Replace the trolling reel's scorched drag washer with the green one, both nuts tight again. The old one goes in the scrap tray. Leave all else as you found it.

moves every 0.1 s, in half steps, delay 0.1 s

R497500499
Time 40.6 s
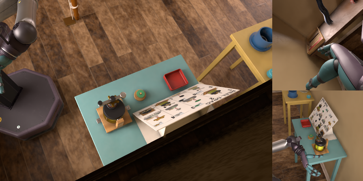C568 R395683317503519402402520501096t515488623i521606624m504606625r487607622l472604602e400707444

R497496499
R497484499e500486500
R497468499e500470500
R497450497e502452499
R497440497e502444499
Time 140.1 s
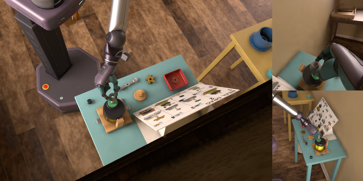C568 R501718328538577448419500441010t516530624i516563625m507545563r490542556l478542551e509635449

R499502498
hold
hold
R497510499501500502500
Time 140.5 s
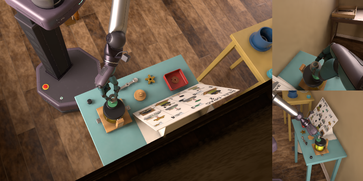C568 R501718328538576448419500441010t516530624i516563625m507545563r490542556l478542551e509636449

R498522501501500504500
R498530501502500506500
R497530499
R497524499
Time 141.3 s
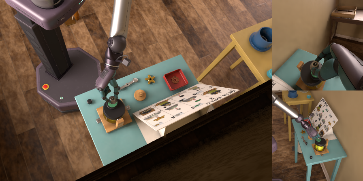C568 R501726328536578449419499441010t516530624i516563625m507545563r490542556l478542551e511642448

R498538501
R498536501
R497534499r500501500
R497522499t501512496i502488496m500500502r500500501l500499501
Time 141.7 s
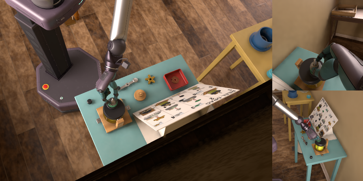C568 R501732328536578449419499441010t516530624i516563625m507545563r490542556l478542551e512647447

Rt500501499i500499499m500498506r500499504l501499503
R497504499t499494500i499506500m500497508r500499506l501497506
Rt499492501i498508501m500499508r500499505l501498507
Rt499492501i499508501
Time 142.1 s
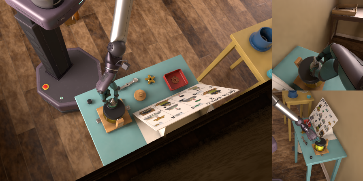C568 R501734328536578449419499441014t515526624i515568625m507543570r490541562l479539556e513648446

Rt500497500i500503500m500501504r500500502
Rr500500502l500500502
Rt500501500i500499500r500500502l500500501
Rr500500502
hold
Rr500499501
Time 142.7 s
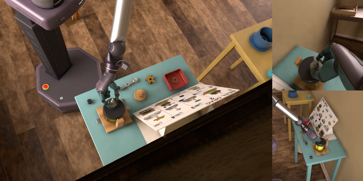C568 R501734328536578449419499441019t515523624i515571626m507544574r490540566l478539560e513648446

Rr500499501
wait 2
R498480501
R498460501
R498436501
R497422499e483442511
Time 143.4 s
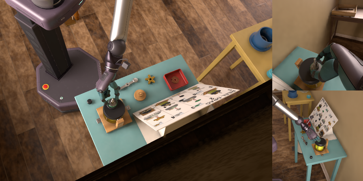C568 R501729328536578449419499441019t515523624i515571626m507544574r490540566l478539560e512644447

R496416500e480440514
R496420500e480446514
R496444500e485464512
R497468499e492482507
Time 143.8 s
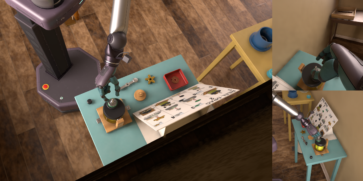C568 R501717328536578449419499441019t515523624i515571626m507544574r490540566l479539560e509635449

Re497494503
hold
hold
hold
hold
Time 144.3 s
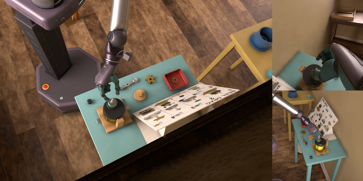C568 R501715328536578449419499441019t515523624i515571626m507544574r490540566l478539560e508634450

Rt500496501i500505501m499500504
Rt500486502i502516502m499502521
Rt500474500i505526500m497528544
Rt500470498i504526498m498552545
Rt501477497i507520497m500553529
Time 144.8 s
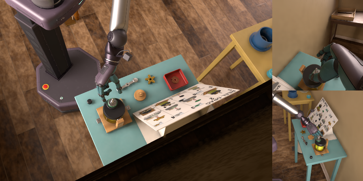C568 R501715328536578449419499441066t515500625i519596626m504566617r490540566l479539560e508634450

Rm503540508
hold
Rt500499500
R499498503501500502500t500505501i500492501m500493500
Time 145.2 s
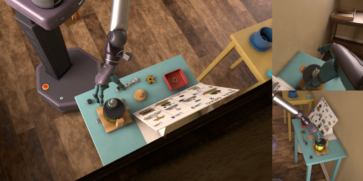C568 R501715328536578449419499441096t515488623i524606624m506605625r490540566l478539560e508634450

R515490516506500504500t500512501i500485501m500488500
R537486533509500507500t500513501i500486500m500488500
R562494553515500511500t500512501i500489500m500488500
R580512567520500513500m500495500
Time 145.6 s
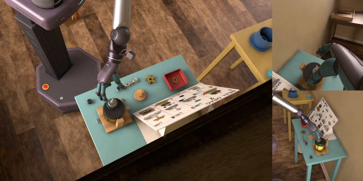C568 R506714332534581452420499441075t515500625i524590625m506592625r490540566l479539560e507636455

R590532576524502516500i500496500m500495500
R592548580524502516500t499501498i500498500m500497500
R592556580526502518500t499496499i500498500
R592560580526500518500t500505500i500495500m500494499r500500498l500500499
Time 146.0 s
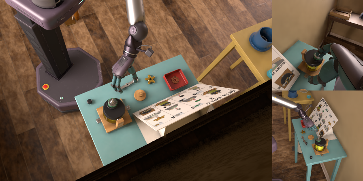C568 R520721345526589463419499441067t515504625i524586625m506586625r490540566l479539560e507643461

R592564580526500518500t500501500i500499500m500499500r499500500l501500500
R591564578526500518500t500509500i500497500m500497500r500500499l500500499
R589566579526500518500t500502500i500503500m500503501r500500501l500500501
R590566576526500516500
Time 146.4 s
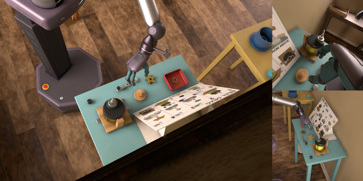C568 R535731358516596476419499442059t515509625i524583625m506584625r490540565l478539559e509648460

R588572575526500516500
R584578570526502516500
R572590562526500518500
R558600550526500516500
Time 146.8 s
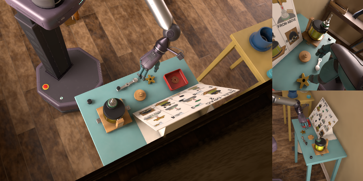C568 R549744370507599489418499442062t515508625i524586625m506586626r490540566l478539560e512655453

R539600534520500513500
R523592519516500509500
R507564508
hold
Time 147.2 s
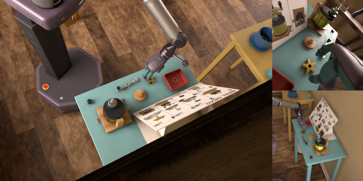C568 R554759375500600499418499442062t515508625i524586625m506586626r490540566l478539560e515665444

R498512501503500501500
hold
hold
hold
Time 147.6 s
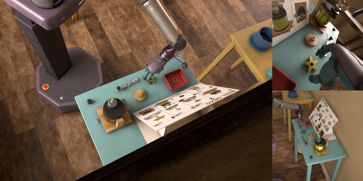C568 R554761375500600500418500442062t515508625i524586625m506586626r490540566l478539560e515667443

R496512495
R493526492499498498500
R493540492
R494540496e501534491
